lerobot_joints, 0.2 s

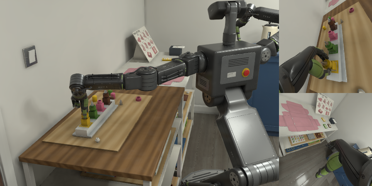R joints -1 114 33 122 -78 74 -136, 382 -305 314, 0 0 -100, 100 0 0, 96, tips 15 -12 123, 21 106 124, 4 106 125, -13 107 122, -28 104 102. L joints 89 121 -89 50 127 -83 -80, 73 757 109, 0 0 -100, -99 13 0, 34, tips 15 -21 124, 25 -69 126, 7 -71 126, -10 -42 56, -22 -42 51. Torso joints 344. Base. Camera -1220 925 707, 88 -31 -36, -34 -94 -3
{"right_j1.pos": -1.1, "right_j2.pos": 114.0, "right_j3.pos": 32.8, "right_j4.pos": 121.8, "right_j5.pos": -77.7, "right_j6.pos": 73.8, "right_j7.pos": -135.8, "right_grip.pos": 100, "right_thumb_x.pos": 14.9, "right_thumb_y.pos": -12.0, "right_thumb_z.pos": 123.1, "right_index_x.pos": 21.1, "right_index_y.pos": 105.6, "right_index_z.pos": 124.2, "right_middle_x.pos": 3.9, "right_middle_y.pos": 106.3, "right_middle_z.pos": 125.3, "right_ring_x.pos": -12.6, "right_ring_y.pos": 106.7, "right_ring_z.pos": 121.6, "right_little_x.pos": -28.2, "right_little_y.pos": 104.3, "right_little_z.pos": 102.2, "left_j1.pos": 88.9, "left_j2.pos": 120.9, "left_j3.pos": -89.4, "left_j4.pos": 50.3, "left_j5.pos": 127.0, "left_j6.pos": -83.1, "left_j7.pos": -80.5, "left_grip.pos": 35, "left_thumb_x.pos": 14.6, "left_thumb_y.pos": -21.4, "left_thumb_z.pos": 124.3, "left_index_x.pos": 24.5, "left_index_y.pos": -69.5, "left_index_z.pos": 125.7, "left_middle_x.pos": 7.0, "left_middle_y.pos": -71.1, "left_middle_z.pos": 125.7, "left_ring_x.pos": -9.9, "left_ring_y.pos": -41.9, "left_ring_z.pos": 56.2, "left_little_x.pos": -21.7, "left_little_y.pos": -41.6, "left_little_z.pos": 51.2, "t1.pos": 343.7, "forward.pos": 0.0, "left.pos": 0.0, "turn_left.pos": 0.0}

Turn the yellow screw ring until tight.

{"right_j1.pos": -1.1, "right_j2.pos": 114.1, "right_j3.pos": 32.9, "right_j4.pos": 121.5, "right_j5.pos": -77.5, "right_j6.pos": 73.9, "right_j7.pos": -136.0, "right_grip.pos": 100, "right_thumb_x.pos": 14.9, "right_thumb_y.pos": -12.0, "right_thumb_z.pos": 123.1, "right_index_x.pos": 21.1, "right_index_y.pos": 105.6, "right_index_z.pos": 124.3, "right_middle_x.pos": 3.9, "right_middle_y.pos": 106.3, "right_middle_z.pos": 125.3, "right_ring_x.pos": -12.6, "right_ring_y.pos": 106.7, "right_ring_z.pos": 121.6, "right_little_x.pos": -28.2, "right_little_y.pos": 104.3, "right_little_z.pos": 102.2, "left_j1.pos": 85.1, "left_j2.pos": 130.0, "left_j3.pos": -90.2, "left_j4.pos": 67.5, "left_j5.pos": 124.2, "left_j6.pos": -64.0, "left_j7.pos": -55.3, "left_grip.pos": 48, "left_thumb_x.pos": 15.5, "left_thumb_y.pos": -15.8, "left_thumb_z.pos": 124.4, "left_index_x.pos": 24.3, "left_index_y.pos": -77.3, "left_index_z.pos": 125.7, "left_middle_x.pos": 6.9, "left_middle_y.pos": -77.8, "left_middle_z.pos": 125.8, "left_ring_x.pos": -9.9, "left_ring_y.pos": -40.8, "left_ring_z.pos": 61.8, "left_little_x.pos": -21.2, "left_little_y.pos": -39.0, "left_little_z.pos": 55.2, "t1.pos": 342.2, "forward.pos": 0.2, "left.pos": 0.1, "turn_left.pos": 0.0}
